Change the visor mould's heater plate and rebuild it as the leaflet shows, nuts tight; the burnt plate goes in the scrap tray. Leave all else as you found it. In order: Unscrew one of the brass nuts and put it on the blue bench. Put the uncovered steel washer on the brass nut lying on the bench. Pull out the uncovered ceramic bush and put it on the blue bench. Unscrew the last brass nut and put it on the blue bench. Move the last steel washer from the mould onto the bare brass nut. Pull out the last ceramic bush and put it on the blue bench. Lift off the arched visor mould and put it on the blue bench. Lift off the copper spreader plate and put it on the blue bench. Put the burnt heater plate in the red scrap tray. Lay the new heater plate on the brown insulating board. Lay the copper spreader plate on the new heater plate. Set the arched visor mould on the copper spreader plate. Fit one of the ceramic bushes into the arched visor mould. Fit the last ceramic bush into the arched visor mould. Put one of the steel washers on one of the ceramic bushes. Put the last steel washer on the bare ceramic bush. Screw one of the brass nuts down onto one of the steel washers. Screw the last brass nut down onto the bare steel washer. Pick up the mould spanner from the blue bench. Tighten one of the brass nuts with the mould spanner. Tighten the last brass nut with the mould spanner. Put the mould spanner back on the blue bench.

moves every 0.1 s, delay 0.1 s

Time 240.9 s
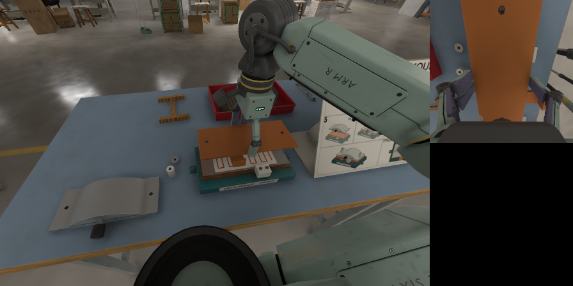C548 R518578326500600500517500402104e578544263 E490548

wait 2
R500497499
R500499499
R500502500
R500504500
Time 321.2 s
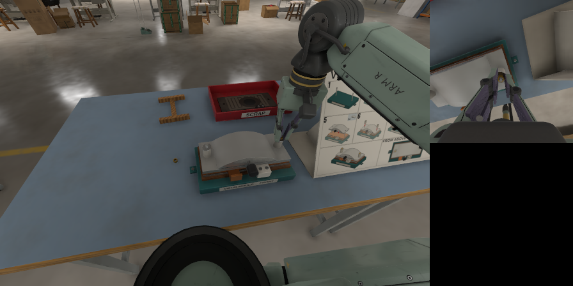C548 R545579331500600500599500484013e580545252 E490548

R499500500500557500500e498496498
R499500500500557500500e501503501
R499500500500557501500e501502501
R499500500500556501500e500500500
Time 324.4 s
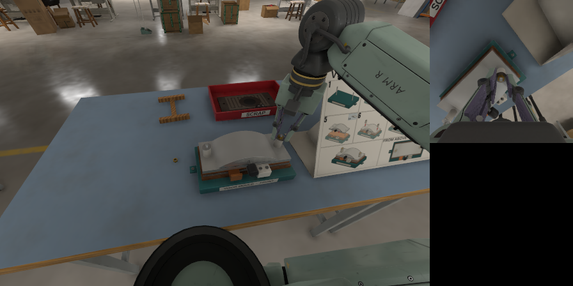C548 R545579331500600500589500455020e580546253 E490548

R500500500500447500500
R500500500500465500500
R500500500500485500500
R500500500
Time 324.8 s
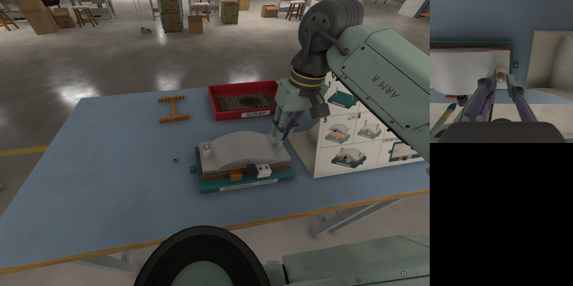C548 R545579331500600500598500518020e581551255 E490548

hold
R500501500500504500488
R500500500500522500500e496487493
R500500500500542500500
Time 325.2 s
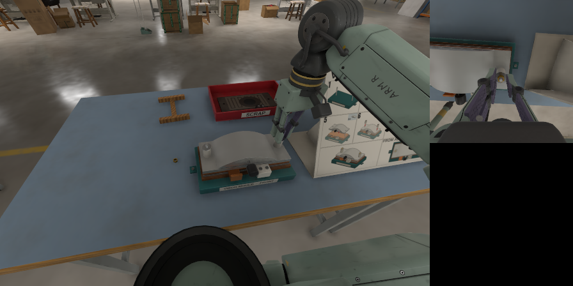C548 R545580331500600500598500521019e581551255 E490548

R500499499500554500500
R500499499500556500500e494484491
R500499500500557500500e496490495
R499499500500557500500e499497499
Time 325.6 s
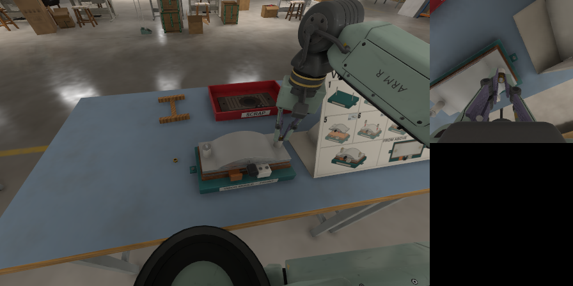C548 R545580331500600500594500465012e579543251 E490548

R499499500500556500500e500499500
R499499500500556501500e500501502
R499499500500557501500e500500500
R499499500500556500500e500500500
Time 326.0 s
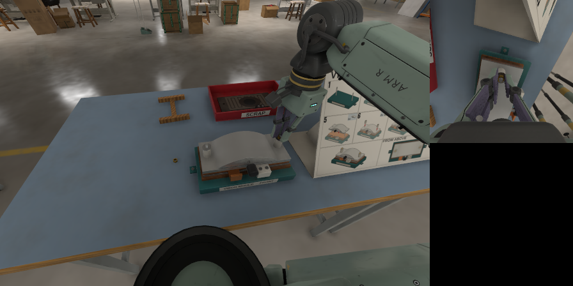C548 R545580331501600500540500408012e578542250 E490548

R499499500500556500500e500500500
R499499501500557500500e500501501
R500499501500557501500e500500500
R500499501500557500500e500500500
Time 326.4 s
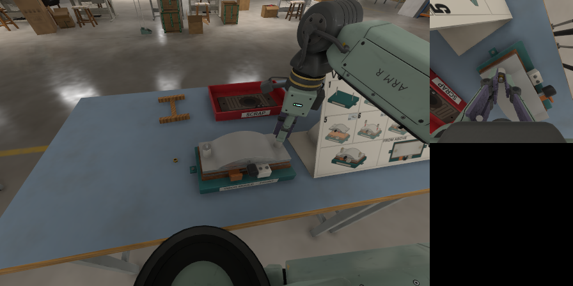C548 R545580331500600500454500411012e578542250 E490548

R500500501500556500500e500500500
R500500501500557500500e500500500
R500500500500558500500e500499499
R500500500500554500500e501501500
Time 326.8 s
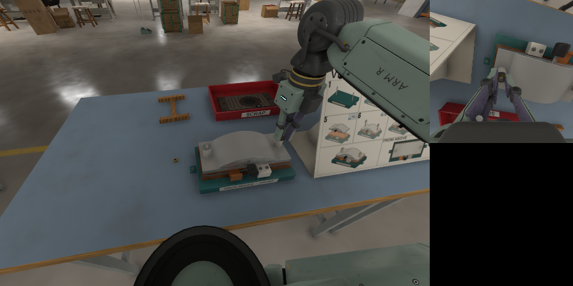C548 R545579331500600500405500470013e578542250 E490548

R500500500500534500500e501503501
R500500500500512500510
R500500500500483500507
R500500500500461500500e506515508
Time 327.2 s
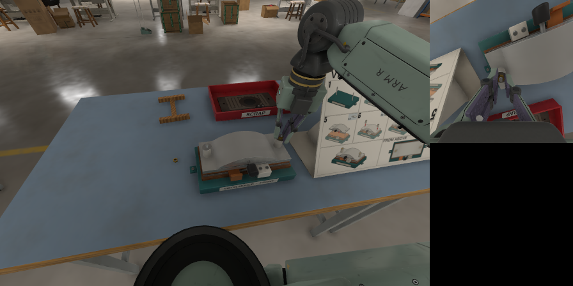C548 R545579331500600500402500519013e579543251 E490548

R500500500500449500500e504510505
R500500500500447500500e500500500
R500500499500447499500e500499499
R500500499500450500500e499496496
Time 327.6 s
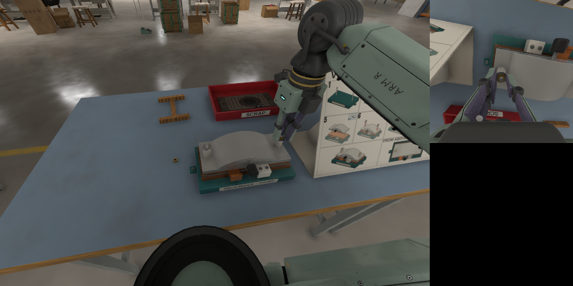C548 R545580331500600500406500467020e580546252 E490548

R500500500500468500500e498494496
R500500500500488500500
hold
hold
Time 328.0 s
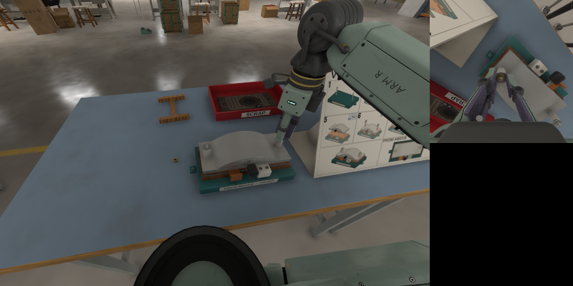C548 R545580331500600500438500422020e579544252 E490548

R500500500500514500487
R500500500500527500500
R500500500500534500500e497493497
R500500501500533500500e500500500
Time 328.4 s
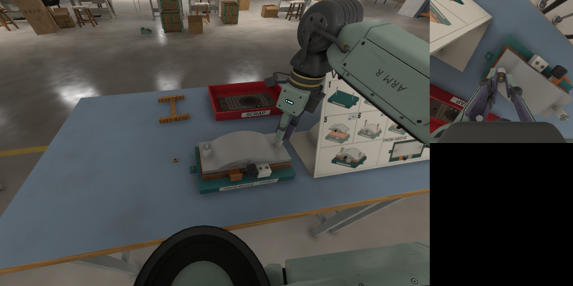C548 R545580331500600500425500434013e579542251 E490548

R500500501500521500500
R500500501500508500500
hold
hold
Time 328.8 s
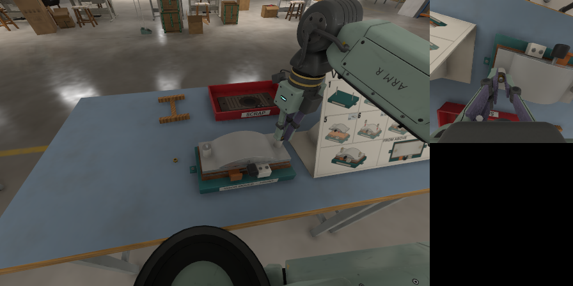C548 R545579331500600499409500459012e578542251 E490548

R500500500501500500510
hold
R500500500500500500500
hold
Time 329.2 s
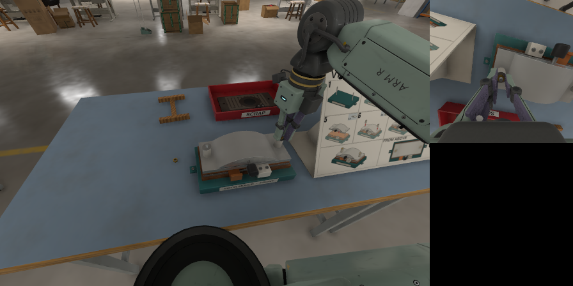C548 R545579331500600500408500460017e578542250 E490548

hold
hold
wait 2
R500492500
R499484500500499500504e500501506
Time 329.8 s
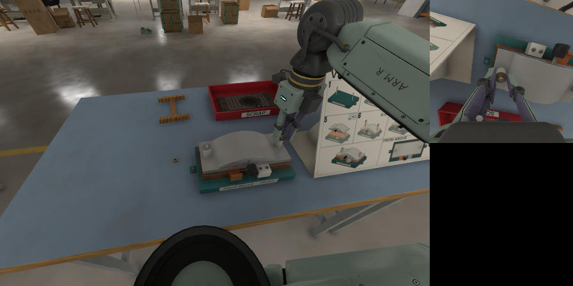C548 R545579331500600500409500460022e578542250 E490548

R492479500500494500500e500501511
R481482500500486500500
R465489500500473500500
R451496499500462500500
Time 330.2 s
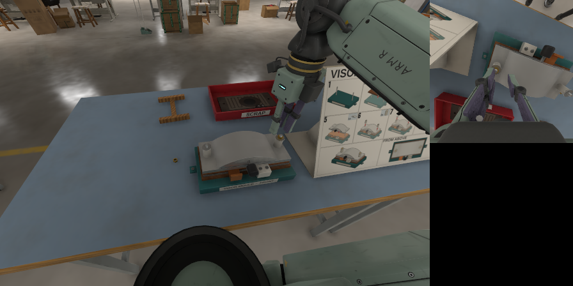C548 R541572331500600500413500451026e578541254 E490548

R442500499500456500500
R439500498500454500500
R437500498500452500500
R437500498500451501500
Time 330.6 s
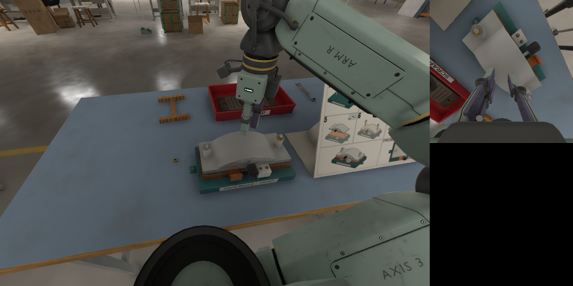C548 R516571330501600500461500408026e576543269 E490548

R438501499500452501500e478492544
R438502499500452501500e473487542
R439506498500454500500e471494546
R440513498500454501500e468506552
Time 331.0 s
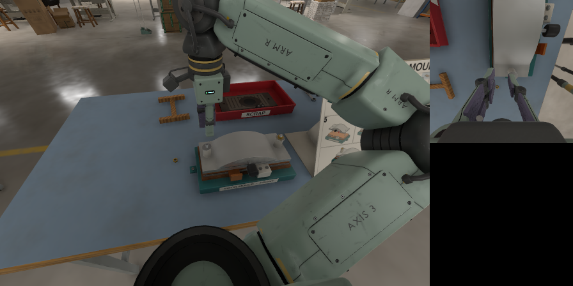C548 R491572330501600500528500404026e568541288 E490548

R446526499500458501500
R455537499500465501500
R468548499500476501500
R480552500500485501500
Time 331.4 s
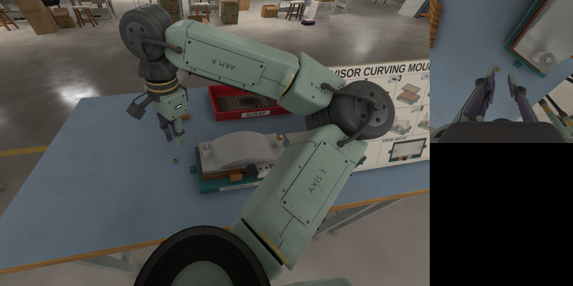C548 R470584329501600500575499434026e555546307 E490548

R492544500500493501500
R497530500
R500515500
hold
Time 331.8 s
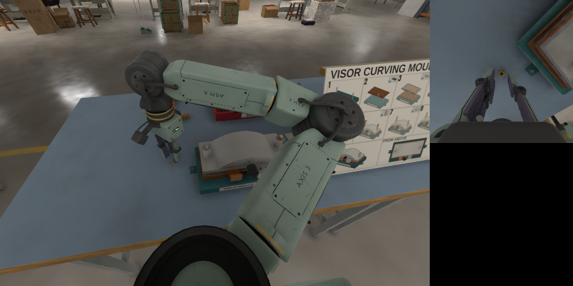C548 R466600329500600500581500441026e554555313 E490548

hold
hold
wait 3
R500502500500505500496
R501504500500510500500
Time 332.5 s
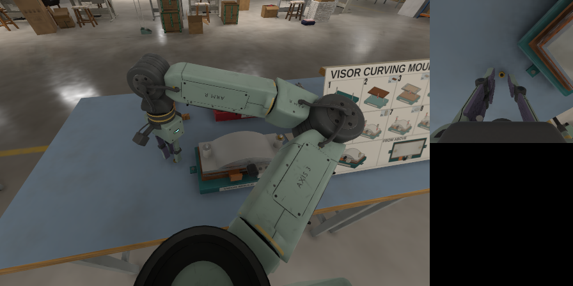C548 R466600329500600500581500441026e554556313 E490548

R501506499500515500500
R501508499500517500500
R500509500500512500500
R500509500500506500478
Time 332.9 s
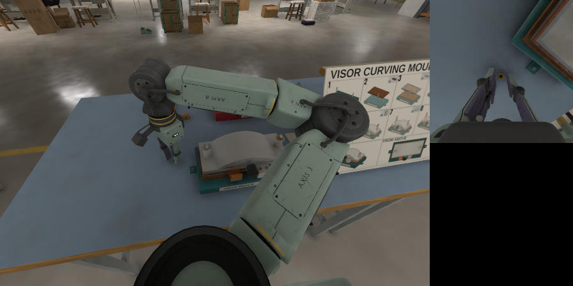C548 R467602328500600500568500427022e555555312 E490548

hold
hold
hold
R500500500
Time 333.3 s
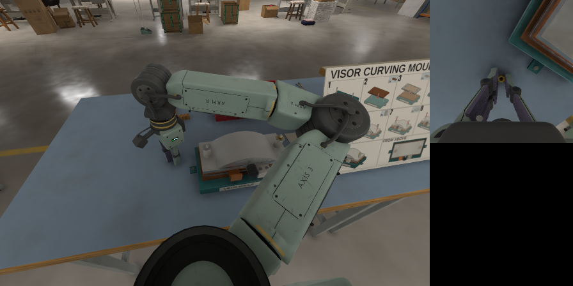C548 R467605328500600500564500423012e555555312 E490548

hold
hold
hold
R500498500
R500493500
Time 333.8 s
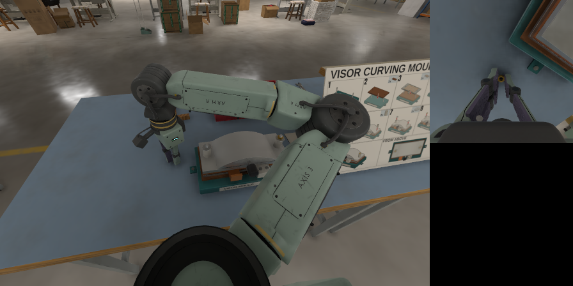C548 R467605328500600500564500424011e555555312 E490548

R501479500500498500500
R503464500500495500500
R508451499500487500500
R513445497500477500500e501484491
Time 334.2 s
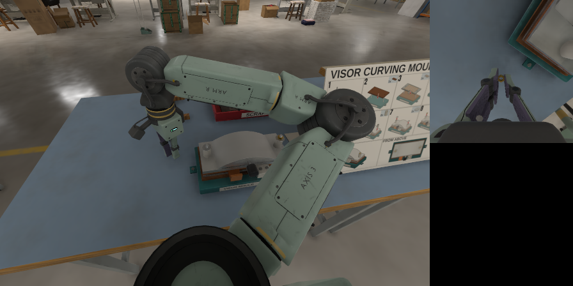C548 R467597328500600500567500426011e555552311 E490548

R522447495500463500500e507480482
R529455493500451499500e514480475
R533468492500444499500e518487472
R534479492500441499500e520489468
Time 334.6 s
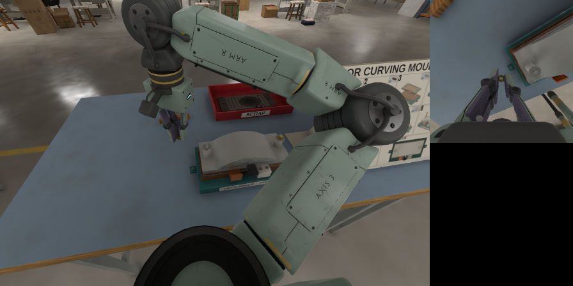C548 R475576327499600500593501464011e558545304 E490548

R533489492500442499500e521495468
R532495492500444499500e521497467
R526506493500455500500e517509479
R517513496500470500500e513519493
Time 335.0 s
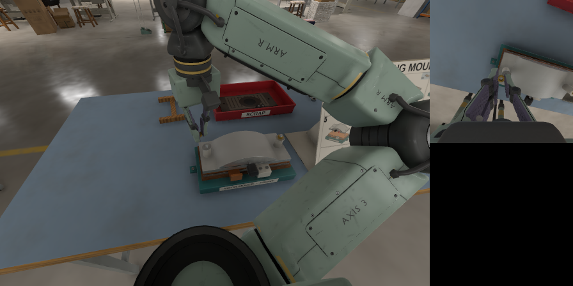C548 R490570323500600500587500550011e566543291 E490548

R508517498500484500500e508516498
R503514500e504504495
R500508500500499499500e502497495
hold
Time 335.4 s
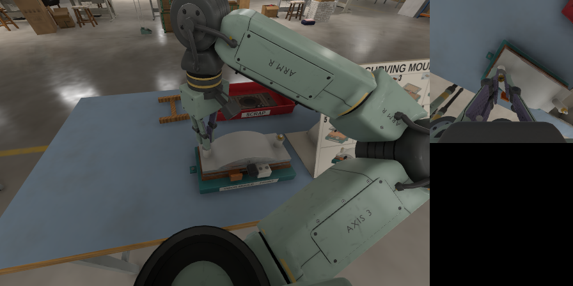C548 R493576322500600500575500567011e570548288 E490548

R500500500
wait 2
R500501500
R500502500
R500506500
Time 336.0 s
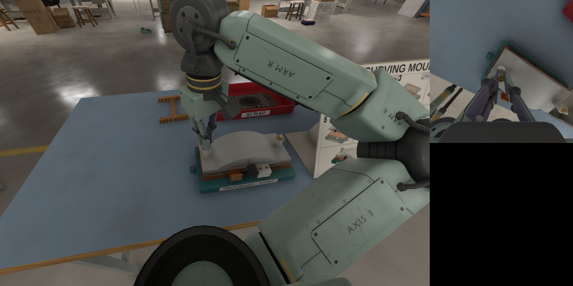C548 R493576322500600500574500567011e570547288 E490548

R500509500
R500507500
hold
R500501500
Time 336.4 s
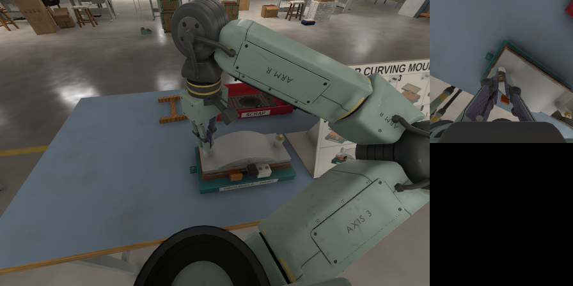C548 R493578322500600500574500567011e571549288 E490548

hold
R500501500500504500500
R500501500500525500500
R500501500500548500500e499469474
R500501500500560500500e499473476
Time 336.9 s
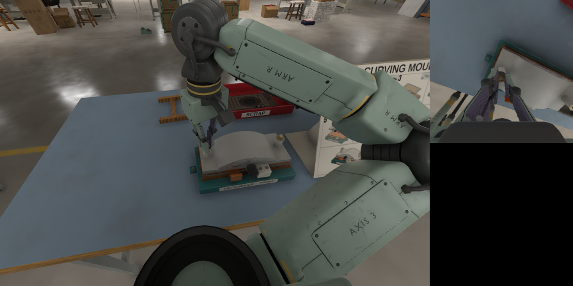C548 R493579322500600500588500548011e571547287 E490548

R500501500500562500500e499487488
R500501500499563500500e500496496
R500501500500564500500e500496497
R500501500500564500500e500501501
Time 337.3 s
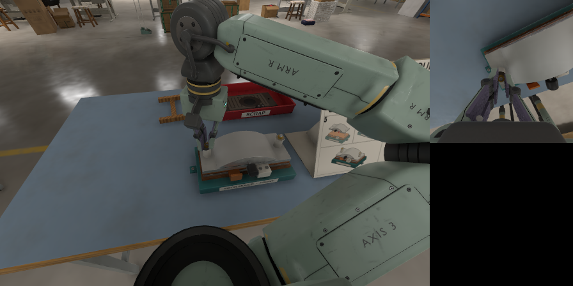C548 R493578322500600500593500463011e570539280 E490548

R500501500500562500500e501502501
R500501500500562500500e500499499
R500501500500560500500e500498498
R500501500499558500500e500501501
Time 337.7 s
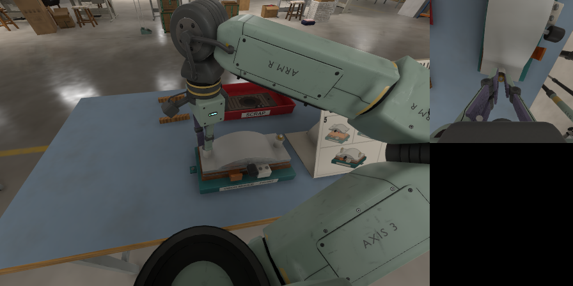C548 R493579322500600500532500405011e570539280 E490548

R500500500499560500500e500503503
R499500500500560500500e500502502
R499500500500560500500e500502502
R500500501500559500500e499498499
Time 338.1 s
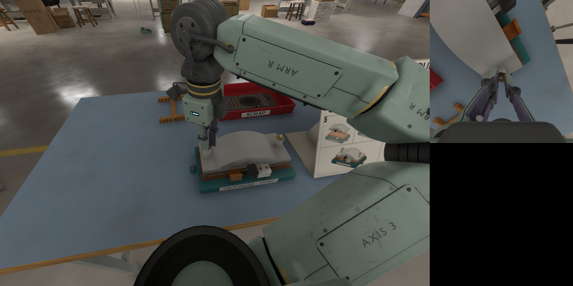C548 R493579322500600500460500408011e570539280 E490548

R500500501500558500500e500498499
R500500501500559500500e500501502
R500499501500559500500e500501502
R500499501500560500500e499500501
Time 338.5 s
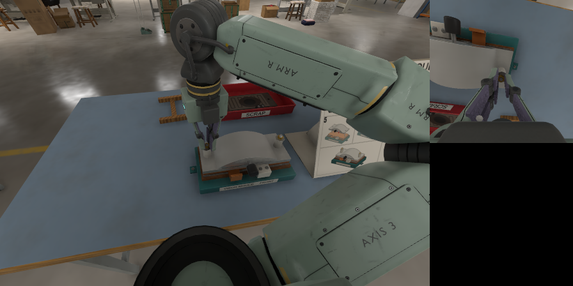C548 R493579322500600500403500477011e570539280 E490548

R500499501500560500500e500501501
R500499501500560500500e500500500
R500499501500558500500e500501501
R500499501500559500500e500497498
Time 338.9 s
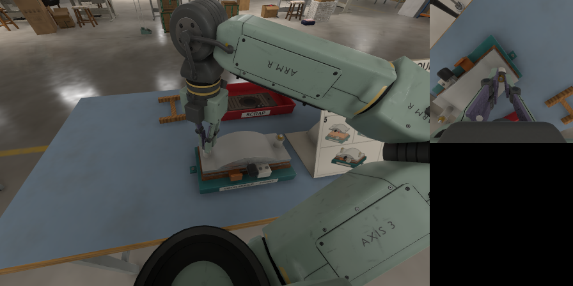C548 R493579322500600500418500557011e570539280 E490548

R500498501500558500500e500498499
R500498500500559500500e499496497
R500498500500556500500e500501501
R500498500500537500500e501502502
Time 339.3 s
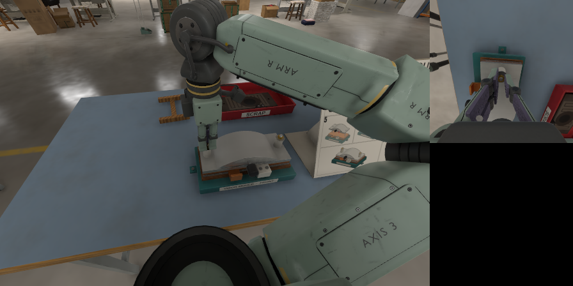C548 R493579322500600500487500599011e570538280 E490548

hold
R500498500500503500500
hold
hold
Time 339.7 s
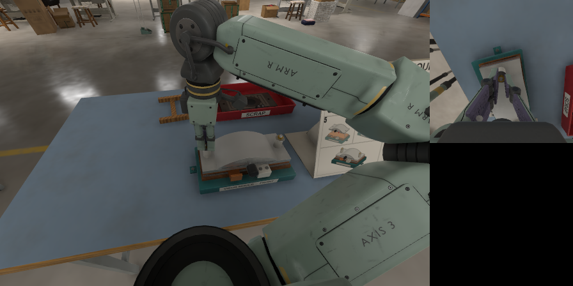C548 R493579322500600500509500600011e570539280 E490548

R500498500500475500510
R500498500500451500508e502517514
R500499501500439501500e501516513
R500500500500438500500e500510508
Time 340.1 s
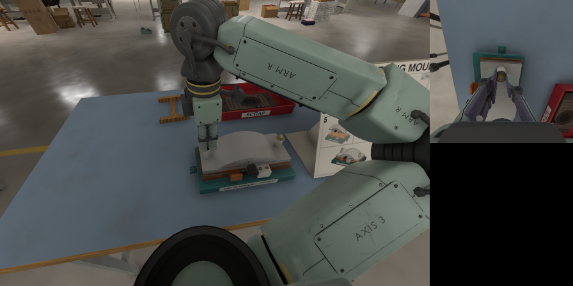C548 R493578322500600500467500594019e571543284 E490548

R499501500500437500500e500506505
R500501499500438500500e500502501
R500500499500437500500e500501501
R500500499500438500500e500500500
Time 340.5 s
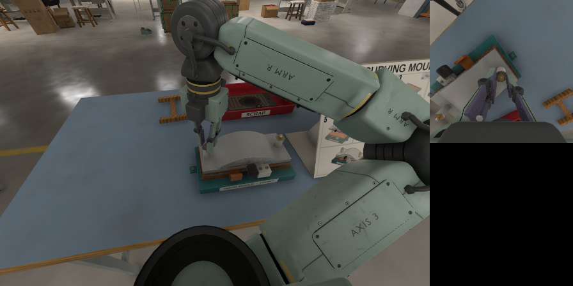C548 R493578322500600500406500534019e571546286 E490548

R499500500500437500500e500499500
R500500500501438500500e500497497
R500500500501438500500e501497497
R500500500500438500500e501499498
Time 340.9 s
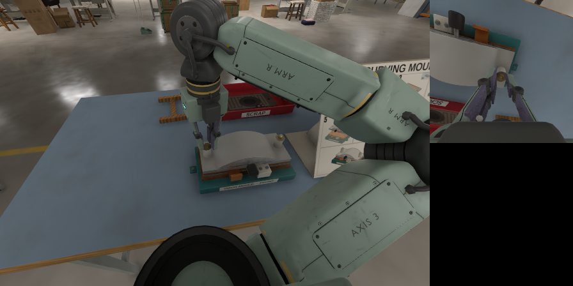C548 R493578322500600500414500449019e571545286 E490548

R500500500500438500500e500500500
R501500500500438500500e501503501
R501500499500438500500e501504502
R500501500500437500500e500504503
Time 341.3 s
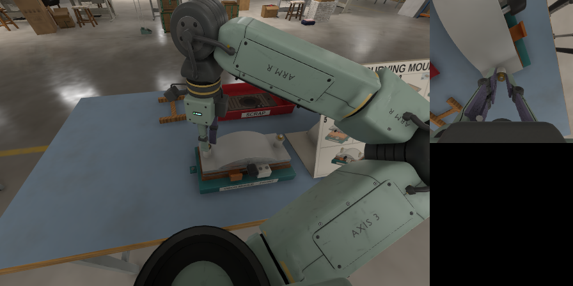C548 R493578322500600500484500401019e571545286 E490548

R500500500500438500500e500499499
R500500500500438500500e500496497
R500500500500438500500e500497498
R500500500500438500500e501500499
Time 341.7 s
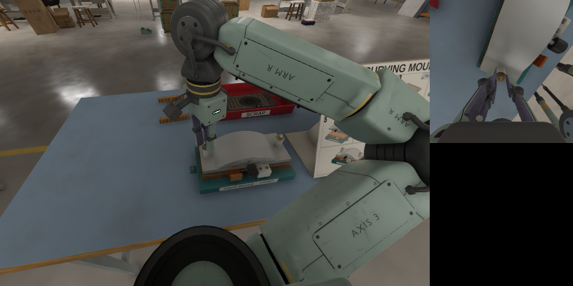C548 R493578322500600500566500425019e571545286 E490548

R501500501500438500500e501500499
R501500501500438500500e501501500
R500500501500437500500e501502501
R499500500500436500500e500507506
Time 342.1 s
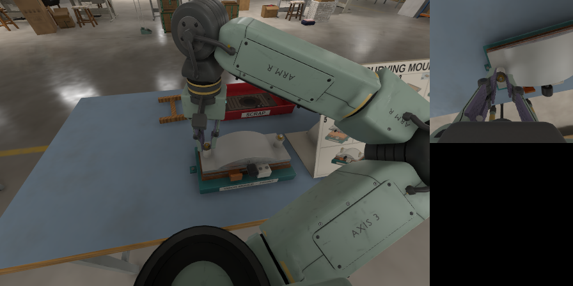C548 R493578322500600500600500502019e571545285 E490548

R500500500500436500500e500507506
R500500500500441500500e500513511
R500500500500462500500
R499501500500485500500
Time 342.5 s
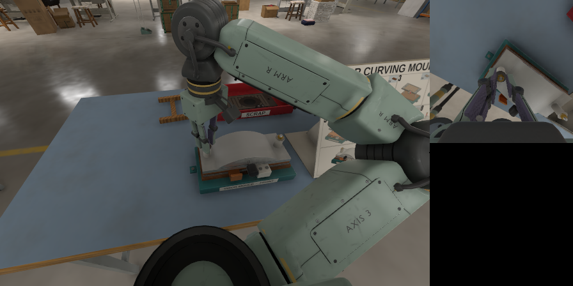C548 R493578322500600500565500576019e571549288 E490548

hold
R500500500
R501500500500505500489
R500500500500525500500e502483485
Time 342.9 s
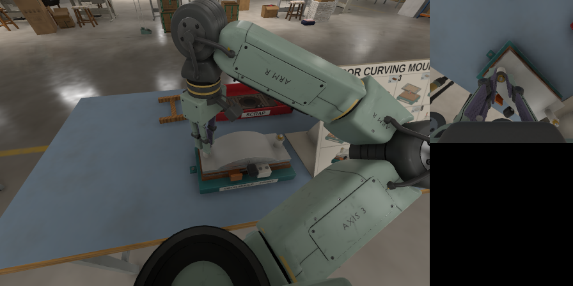C548 R493579322500600500561500580019e571551290 E490548

R500500500500548500500
R500499499500561500500
R500499499500563500500e498476479
R500499499500563500500e499489490
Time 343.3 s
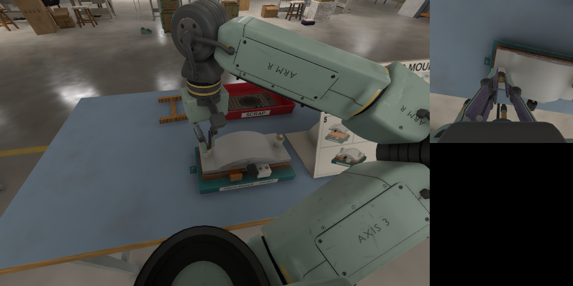C548 R493579322500600500597500526012e571541282 E490548

R500499500500564500500e500498498
R500499500500563500490e501502501
R500499500500563500500e500502502
R499499500500563500500e500500501
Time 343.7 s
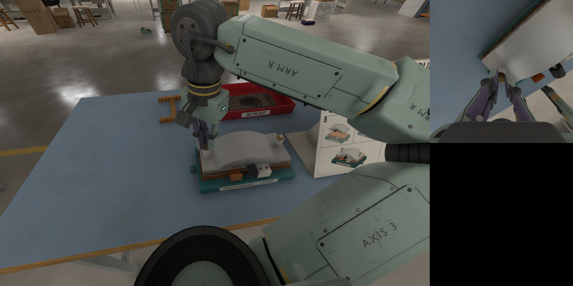C548 R493579322500600500580500441012e570539280 E490548

R499499500500562500500e500499500
R499499500500563500500e500502502
R499499500500563500500e501502501
R499499500500563500500e500499500
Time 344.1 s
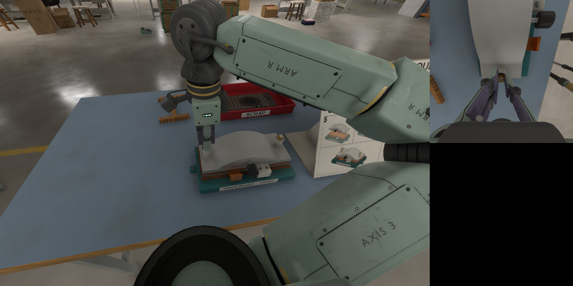C548 R493579322500600500505500400012e570539280 E490548

R499499501500563500500e500496498
R499499501500564500500e500501502
R500499501500563500500e500502501
R500499501500563500500e500499499
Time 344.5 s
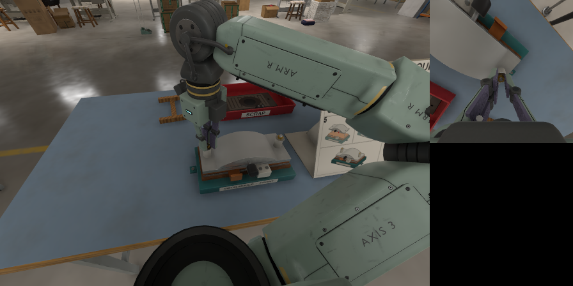C548 R493579322500600500426500433012e570539280 E490548

R500499501500564500500e500497497
R500499501500563500500e500500500
R500499501500562500500e500502502
R500499501500562500500e500501501
